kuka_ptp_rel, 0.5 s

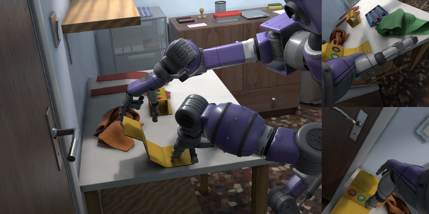R joints 113 34 -59 100 34 -99 65, 652 -159 930, 19 -7 -98, 93 -31 20, 58, tips 15 -3 124, 15 96 125, 6 43 74, -10 40 66. L joints 108 16 -63 75 81 -91 -46, 563 4 794, 6 28 -96, 15 95 28, 67, tips 123 -19 41, 21 -42 64, 3 -160 92, -19 -145 97. Torso joints 262. Base. Camera 984 797 1432, -35 -83 -43, -90 43 -8

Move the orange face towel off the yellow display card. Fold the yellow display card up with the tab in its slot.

R: PTP_REL {A1 10.78, A2 -11.28, A3 1.26, A4 -33.44, A5 9.18, A6 3.14, A7 -16.06}
R: GRIP(57.2)
L: PTP_REL {A1 0.05, A2 0.08, A3 0.05, A4 0.16, A5 0.04, A6 -0.06, A7 0.08}
L: GRIP(51.3)
L: SET_middle({middle_x 5.3, middle_y 5.6, middle_z 5.4})
L: SET_ring({ring_x 3.3, ring_y -5.0, ring_z -5.5})
